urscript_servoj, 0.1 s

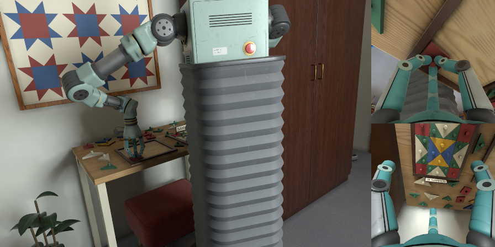R joints 55 -3 -48 77 153 157 77, 521 26 234, 0 0 -100, 0 100 0, 142, tips 0 -82 147, 71 41 147, -71 41 147. L joints -4 66 -40 117 -156 79 23, 249 389 33, -1 0 -100, 100 3 -1, 7, tips 0 11 146, 10 -6 146, -10 -6 146. Torso joints 498. Base. Camera -905 319 462, 95 -15 -26, -18 -98 -9
servoj([0.9624, -0.0512, -0.8295, 1.3522, 2.6727, 2.7322, 1.3405]) # right
rq_move(0) # right
set_thumb([0.000, -0.082, 0.147]) # right
set_index([0.071, 0.041, 0.147]) # right
set_middle([-0.071, 0.041, 0.147]) # right
servoj([-0.0633, 1.1605, -0.6932, 2.0352, -2.7276, 1.3866, 0.4042]) # left
rq_move(242) # left
set_thumb([0.000, 0.011, 0.146]) # left
set_index([0.010, -0.006, 0.146]) # left
set_middle([-0.010, -0.006, 0.146]) # left
set_torso([0.498])
set_base([0.000, 0.000, 0.0000])

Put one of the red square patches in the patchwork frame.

servoj([-0.0729, 1.1627, -0.6912, 2.0320, -2.7269, 1.3752, 0.4076]) # left
rq_move(255) # left
set_thumb([0.000, 0.002, 0.142]) # left
set_index([-0.002, 0.001, 0.140]) # left
set_middle([0.001, -0.001, 0.141]) # left
